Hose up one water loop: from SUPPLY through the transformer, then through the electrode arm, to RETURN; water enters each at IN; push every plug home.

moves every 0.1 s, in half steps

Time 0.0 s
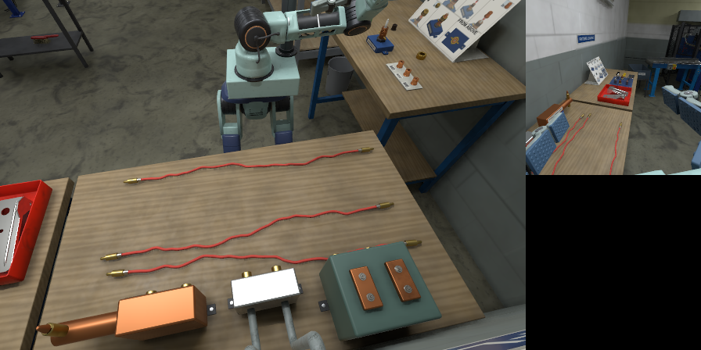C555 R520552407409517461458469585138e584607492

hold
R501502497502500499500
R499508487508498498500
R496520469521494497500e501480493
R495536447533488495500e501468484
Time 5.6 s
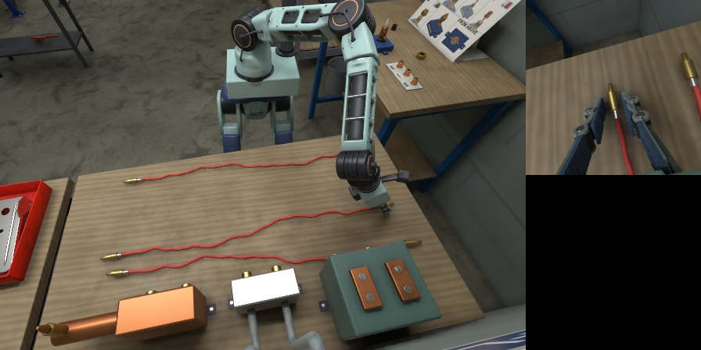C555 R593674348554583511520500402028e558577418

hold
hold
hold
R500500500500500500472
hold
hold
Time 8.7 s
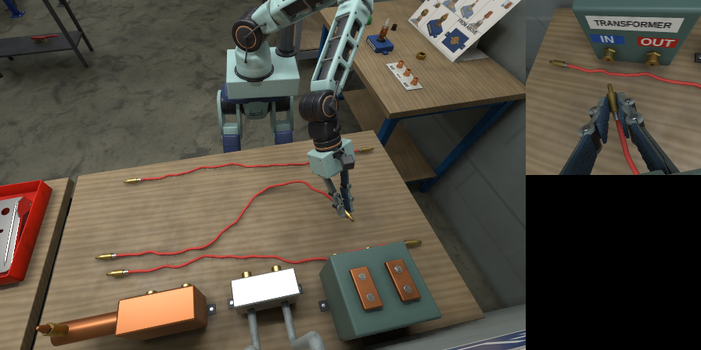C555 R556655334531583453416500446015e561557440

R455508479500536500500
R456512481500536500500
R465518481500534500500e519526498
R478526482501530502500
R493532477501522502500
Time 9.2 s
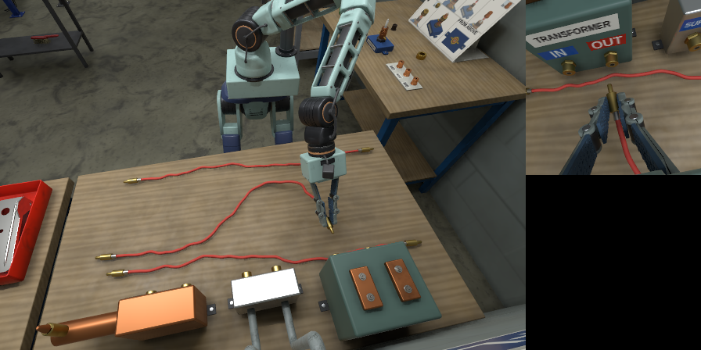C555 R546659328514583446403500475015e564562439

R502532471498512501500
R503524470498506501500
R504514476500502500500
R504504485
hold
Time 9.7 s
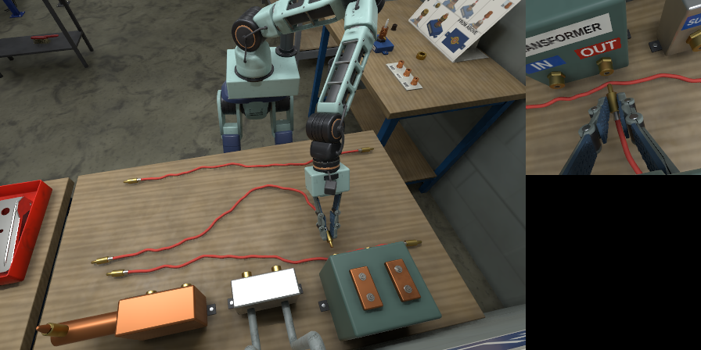C555 R547665321510583445402500481015e565568434

hold
hold
hold
R501500497
R501500493497502499500
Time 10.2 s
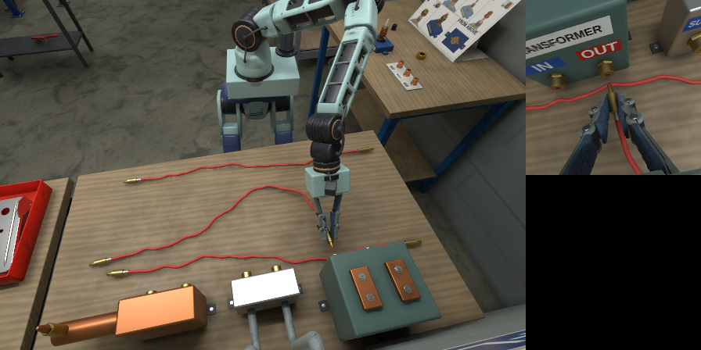C555 R547665321511583445402500481015e565568434

R502500490497504499500
R504500489
R504500489500502500500
R501500488
R501498488
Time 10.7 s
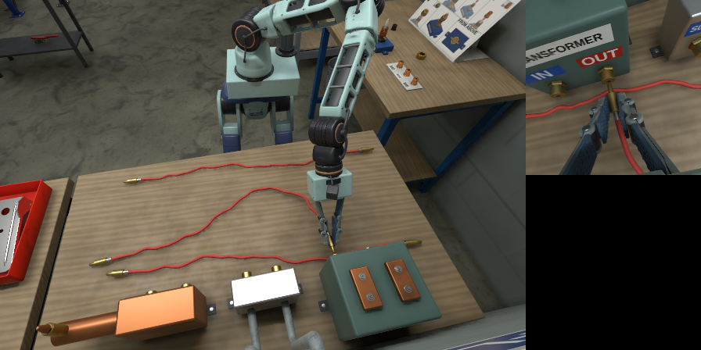C555 R547665318510582444401500483015e565570433

R501498488
R502500490
R502500490
R502500490
R503498488
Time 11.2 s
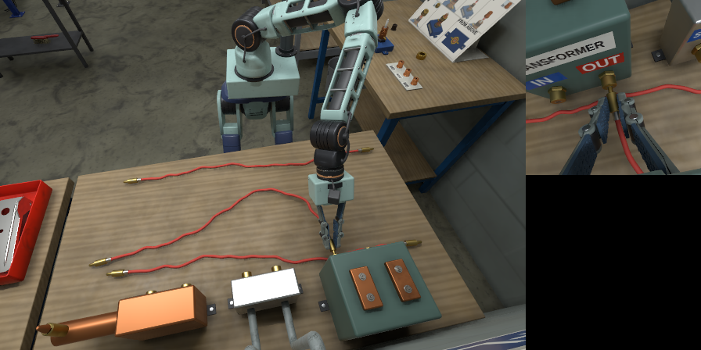C555 R548665315510583445401500483015e565571431

R502498486
R503498483
R502498486
R503498483
R504498480
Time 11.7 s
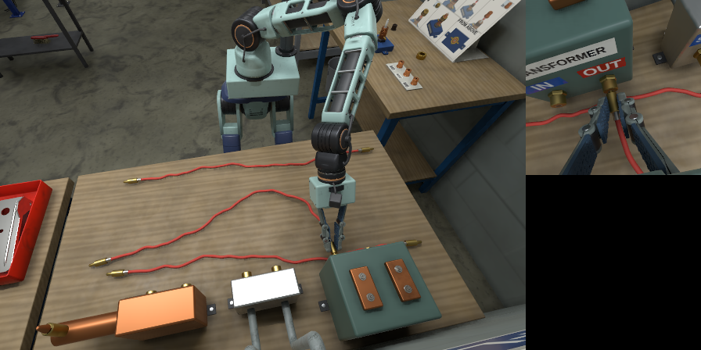C555 R548665314510583445401500483015e564572429

R504498476e501514493
R506498475
R504498476
R506498471
R505498469
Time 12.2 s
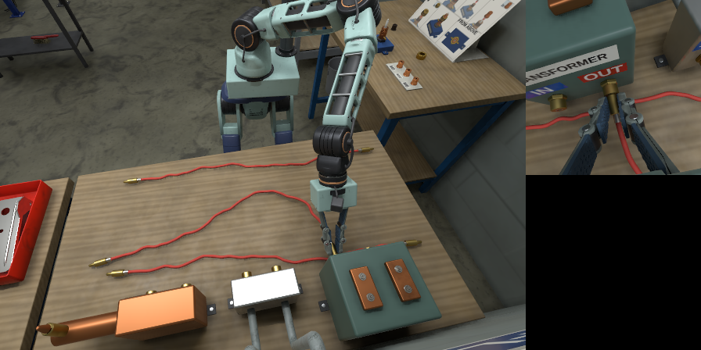C555 R548665312510584446402500483015e564574427

R501504497500500500500
hold
hold
hold
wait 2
R500504500
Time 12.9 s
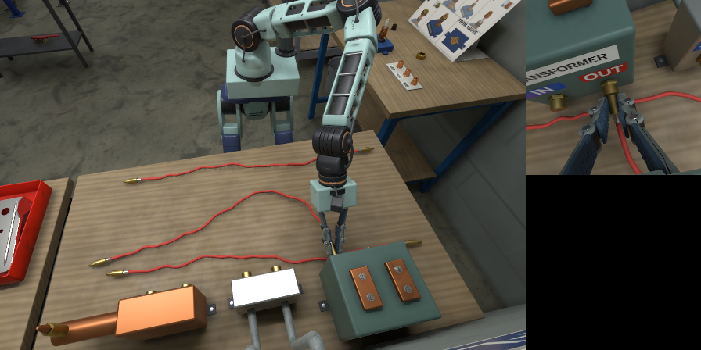C555 R548665312510584446402500482015e564574427

R500504504
hold
hold
R500500500500500500500
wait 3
R500500500500500500514
R500500500500500500513
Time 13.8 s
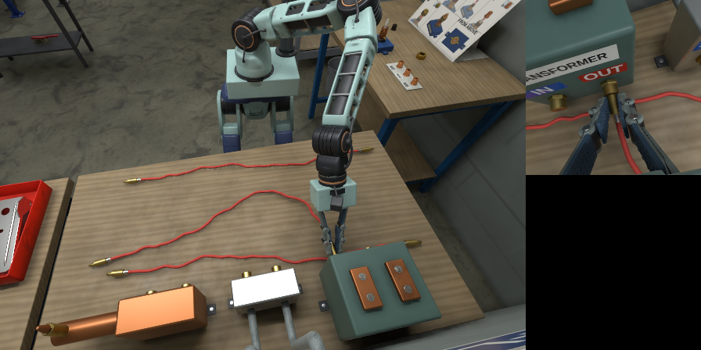C555 R548665312510583446402500482016e564573428

hold
hold
R501498502
R499486512
R498472523503500501500
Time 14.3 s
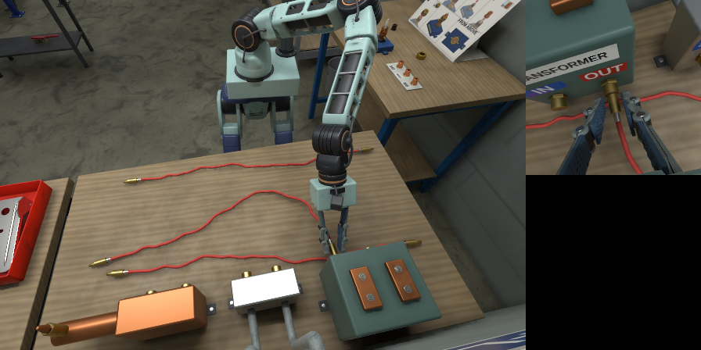C555 R548664313510583446402500482028e564572429

R503460530501490502500
R511460528499480503500
R524464524498470501500
R534472517498464501500
R539480513499462503500
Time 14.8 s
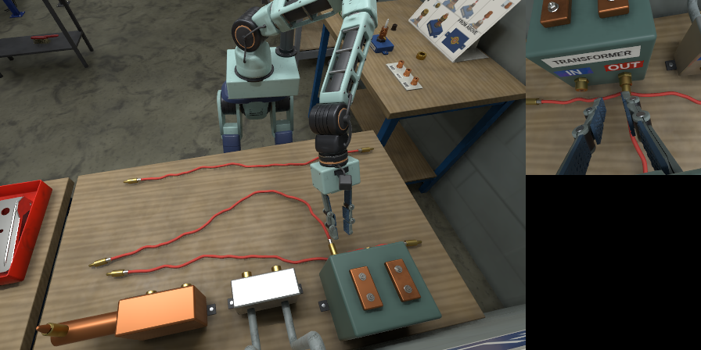C555 R553654320520583448407499463028e561562434

R542486509499462503500e491490495
R545492506498462501500
R547496502496462502500
R547496502496464502500
R545498501498464501500
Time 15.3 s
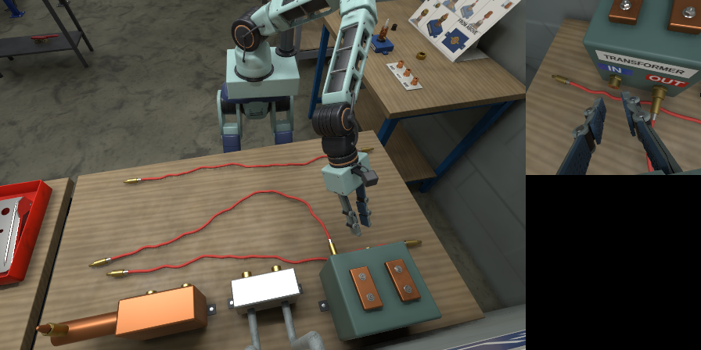C555 R565652321535583456426495433028e559561431

R547500500498462501500
R546502498498462501500
R547504502496462502500
R545506501496462502500
R545508501498462501500
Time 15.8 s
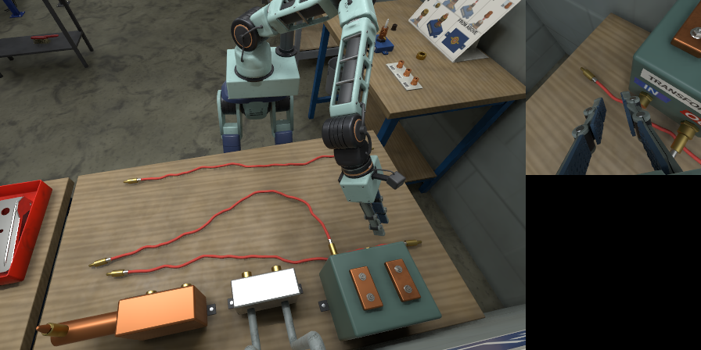C555 R578653322547583469455492411028e556564425

R543508497498464501500
R546512498496462502500e494536469
R544516499496462502500
R539520499498466501500
R532520498498472501500
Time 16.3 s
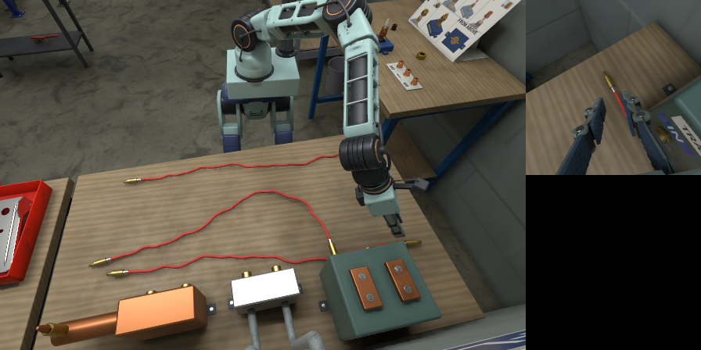C555 R590656321553583485488490401028e554573416

R530524497498478501500
R530528497497486499500
R522528496499494498500
R514520498
R508512498
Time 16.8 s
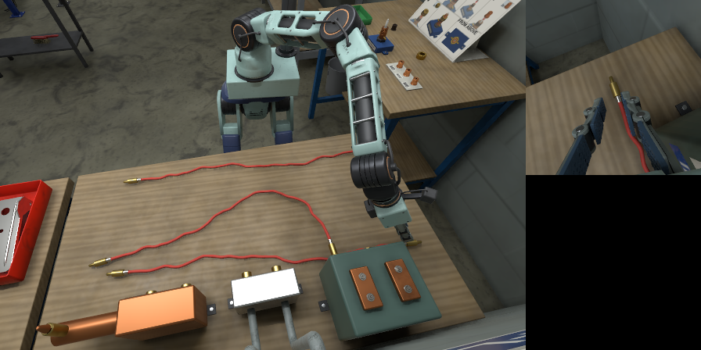C555 R596663321555583491499489401028e553580412

hold
hold
R500500500
hold
R505510497
R514520493
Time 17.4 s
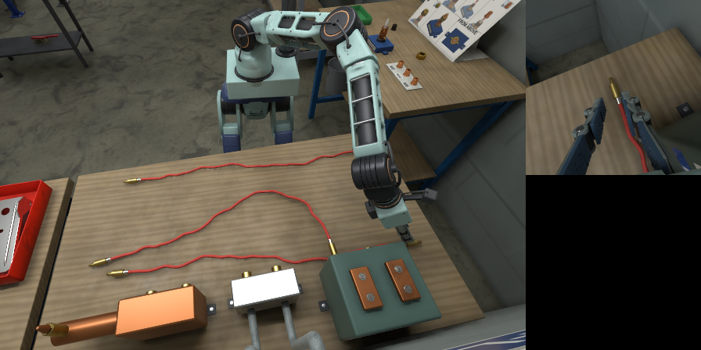C555 R597664321555583490499489401028e553581411

R523532492498498501500
R527540492
R523538493
R517528494
R512516497
